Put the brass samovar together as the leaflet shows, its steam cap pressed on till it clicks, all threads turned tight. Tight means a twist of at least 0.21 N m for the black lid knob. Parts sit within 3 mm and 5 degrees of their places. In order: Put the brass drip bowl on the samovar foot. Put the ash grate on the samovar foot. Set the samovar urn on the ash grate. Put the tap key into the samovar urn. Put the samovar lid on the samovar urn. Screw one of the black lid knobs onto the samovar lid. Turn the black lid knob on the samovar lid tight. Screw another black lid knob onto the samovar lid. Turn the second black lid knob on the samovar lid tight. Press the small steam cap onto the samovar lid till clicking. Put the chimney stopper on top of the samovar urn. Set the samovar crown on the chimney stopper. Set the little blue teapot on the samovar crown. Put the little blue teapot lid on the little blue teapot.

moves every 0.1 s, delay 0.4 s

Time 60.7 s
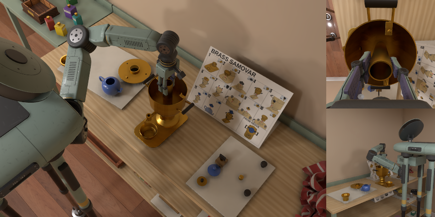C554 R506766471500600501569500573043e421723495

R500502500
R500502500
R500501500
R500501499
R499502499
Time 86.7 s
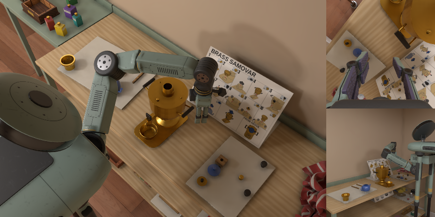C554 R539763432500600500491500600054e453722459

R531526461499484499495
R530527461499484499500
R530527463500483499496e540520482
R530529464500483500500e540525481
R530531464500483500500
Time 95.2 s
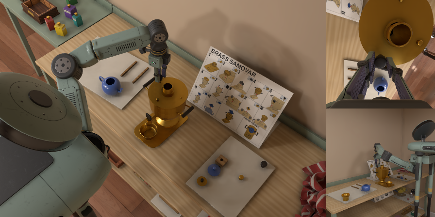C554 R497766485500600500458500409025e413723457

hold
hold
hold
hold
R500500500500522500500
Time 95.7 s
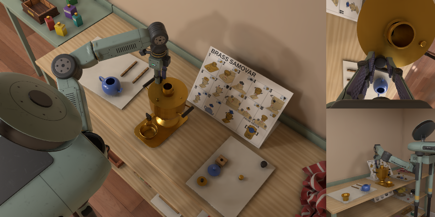C554 R497768485500600500458500409025e412724457

R500500500500544500500
R500500500500552500500
R500500500500553500500e502519508
R500500500500553500500
R500500500500554500500e501507503
R500500500500553500500e499500500
R499500500500553500500
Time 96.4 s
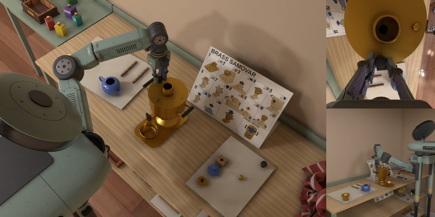C554 R497768485500600500414500450025e413730460

R500500500500554500500e499499499
R500500500500553500500
R500500500501552500500e499501500
R500500500500554500500e498498499
R499500500500553500500
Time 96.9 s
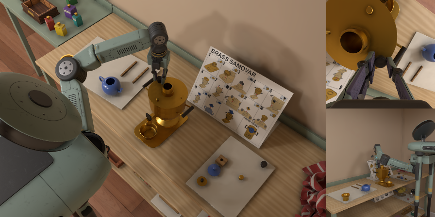C554 R497768485500600500406500535025e414733461

R499500500500553500500e500500500
R499500501500553500500e499496498
R500500501501553500500
R500500501501554500500e499498499
R500500501501554500500
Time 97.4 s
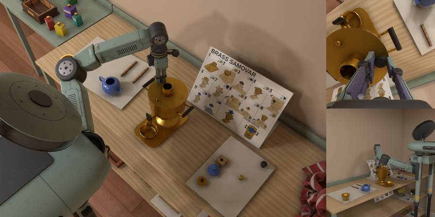C554 R497768485500600500478500598025e414733461

R500500501501553500500e499498499
R500500501500553500500e499498499
R499500501500554500500
R500500501501554499500e498498499
R500500501501553500500
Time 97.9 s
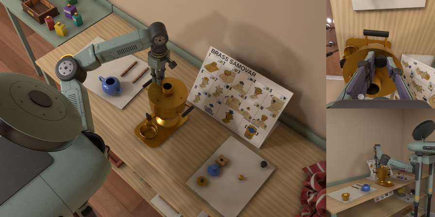C554 R497768485500600500576500565025e414733461

R500500501501554500500e500501500
R500500501500554500500e499497498
R500500501500551499500
R500500501500531499500
hold
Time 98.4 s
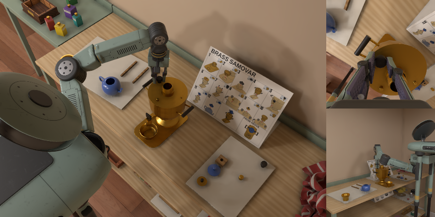C554 R497768485500600500598500482025e414733461

hold
R501500501500500500500
hold
hold
R500500500500500500500
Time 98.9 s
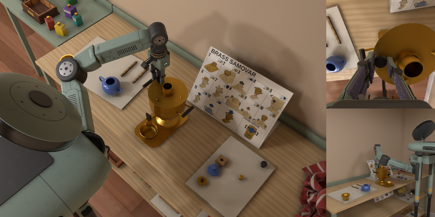C554 R497768485500600500565500424025e414734461

hold
hold
hold
R500500500
hold
hold
hold
R500500500500500500510
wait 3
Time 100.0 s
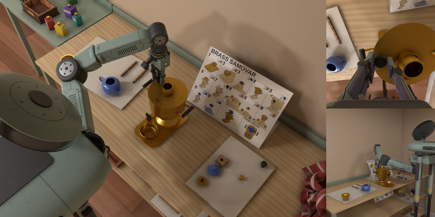C554 R497768485500600500565500424025e414734461

hold
R500500500500485500500
R500500501500463499500
R500500501500449499500
R500500501500444500500
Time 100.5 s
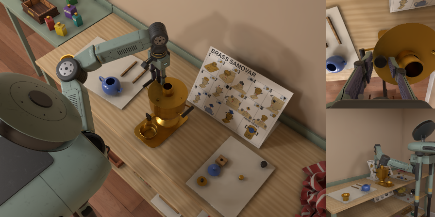C554 R497768485500600500565500424036e414734461

R501500500500445500500
R500500500500444500500e499481491
R500500500500444500500e499487494
R500499500500445500500e499496498
R500500500500445500500e499502501
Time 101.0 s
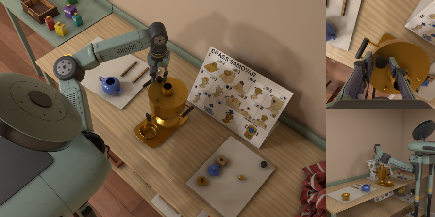C554 R497769486500600500599500489036e413729459

R500500500500445500500e499501500
R500500500500443499500e499497498
R500500501500445499500e499500499
R499500500500444500500e500499499
R500500500499444500500e500502501
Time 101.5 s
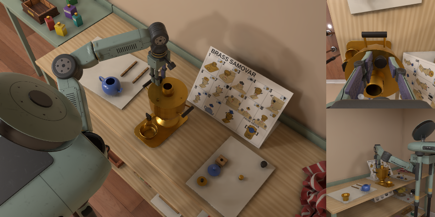C554 R497768485500600500552500586036e413724457

R500500500500444500500e500499500
R500500500500444500500e500503502
R500500500500445500500
R500500500500445500500e500500500
R499500500500444500500e500499499
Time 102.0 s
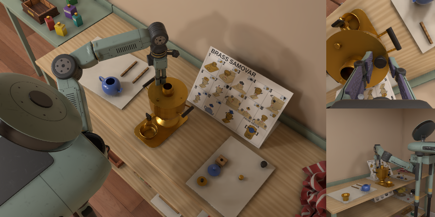C554 R497768486500600500463500593036e413724457

R500500500500444500500e501504502
R500500500500444500500
R501500499500444500500e500502501
R500500500500444500500e500502501
R500500500500445499500e500504502
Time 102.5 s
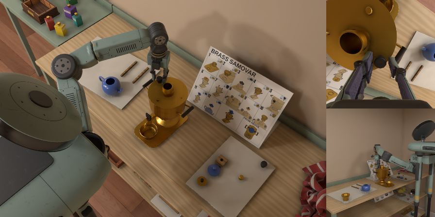C554 R496768486500600500400500507036e412724457

R499500500500443500500e499499499
R500500500499444500500
R501500500500460500500
R500500500500481500500
R500500500500495500500
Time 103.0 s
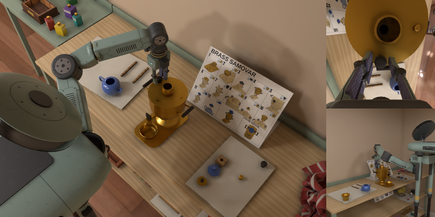C554 R497768485500600500435500424036e412724457

R500500500500500500464
hold
hold
hold
hold
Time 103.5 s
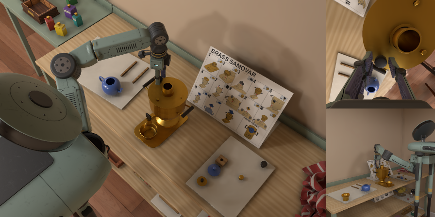C554 R497768485500600500477500403035e413720455

hold
hold
R500500500500514500500
R500500500500536500500
R500500500500552500500
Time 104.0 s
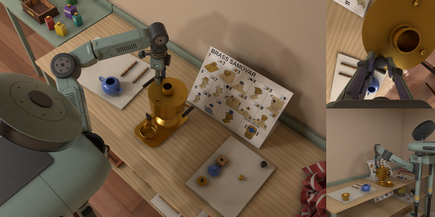C554 R497768485500600500477500403026e413720455

R500500500500556500500
R500500500500556500500
R500500500500555500500e502520509
R500500500500557500500
R500500500500555500500e502509504
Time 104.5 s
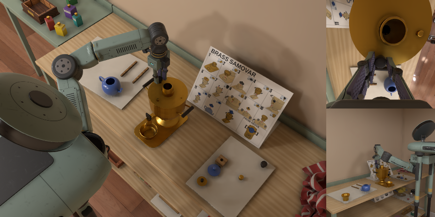C554 R497768485500600501422500438025e413726458

R499500500500555500500e500500500
R499500500500556500500
R499500500500556500500e500497499
R500500500500556501500
R499500500500557501500e500499500
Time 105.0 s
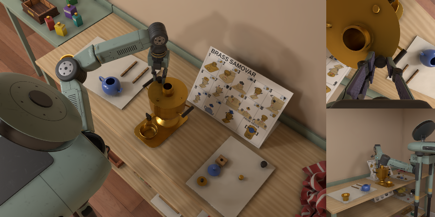C554 R497769486500600500403500525025e413733461

R499500500500556500500e499498499
R499500500501555500500
R499500500501556500500e500497499
R500500501500557500500
R500500501501556500500e500499500
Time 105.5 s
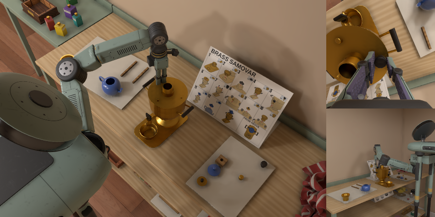C554 R497769485500600500483500598025e413733461

R500500501501556500500e500497499
R499500501501556500500e500500500
R500500501501556500500e499497498
R500500501501556500500
R500500501501557500500e499500500
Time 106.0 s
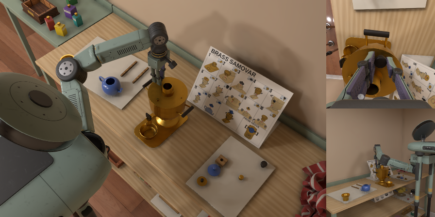C554 R497769485500600499569500573025e414733461

R500500501501556500500e498498499
R500500501500556499500
R500500501500556499500e500503501
R500500501500541500500e498494497
R500500500501519500500
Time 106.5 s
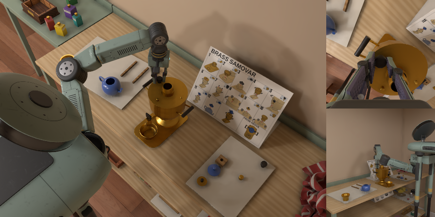C554 R497769485500600500595500468025e414733461

hold
hold
R500500501500500499510
hold
R500500501500499500500
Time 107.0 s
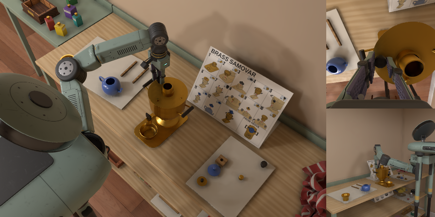C554 R497769485500600500561500421025e414732461

hold
R500500499500495500500
R500500499500475500500
R500500500500455500500
R500500500500446500500e498483493
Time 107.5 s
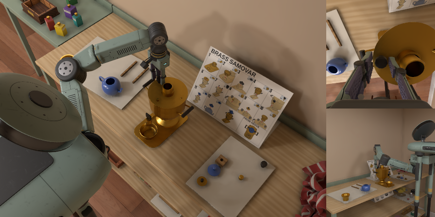C554 R497769486500600500562500421036e413733461

R500500500500444500500
R500500500500444499500
R500500501500445499500e499494497
R500499500500445500500
R500500500499445500500e501502501
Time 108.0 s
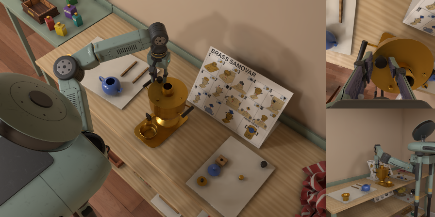C554 R497769485500600500597500475036e413728459

R500500500500444500500
R500500501500445500500e500502501
R500499500500444500500e499500500
R500500500500445499500e499504502
R499500500500444500500e499500500
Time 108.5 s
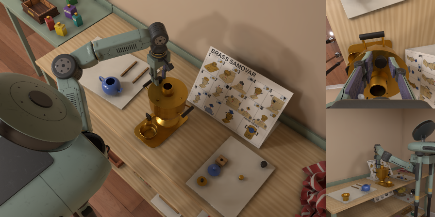C554 R497769486500600500565500576036e413723457

R500500500500444500500e500502501
R500500500500443500500e500500500
R500501500500444500500e500498499
R500500500500444500500e500499499
R500500500500445500500e501500500
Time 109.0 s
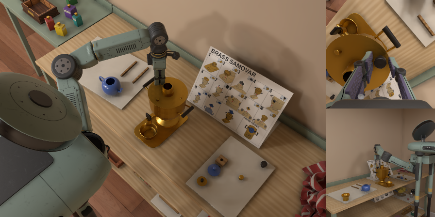C554 R497769486500600500478500598036e412724457

R500500500500445500500e500501500
R500500500500444500500e499500500
R500500500500445500500e499502501
R500500500500445500500e499500500
R500500499500445500500e501502501
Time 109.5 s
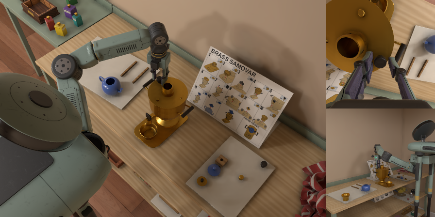C554 R497769486500600500405500531036e413724457

R500500499500445500500
R500500500500445499500e499500500
R500500500500449499500
R500500500499469500500e500499499
R500500500500488500500
